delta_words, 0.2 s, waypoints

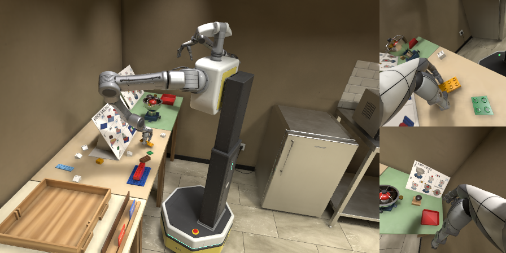R 13 480 2016, 0 100 0, -87 0 49, 104, tips 9 -10 133, 25 112 135, 7 113 135, -11 113 131. L -183 923 1401, 0 100 -1, -36 0 -93, 13, tips 16 -30 122, 18 -71 123, 7 -48 72, -11 -45 64. Base. Camera 951, 5 48 88, 99 -11 0

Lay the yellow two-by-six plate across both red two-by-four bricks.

R near 1 tipaway 0 L right 1 up 13 near 12 ccw 6 close 13t501495499i501504499m500500501r500500500 B500500500
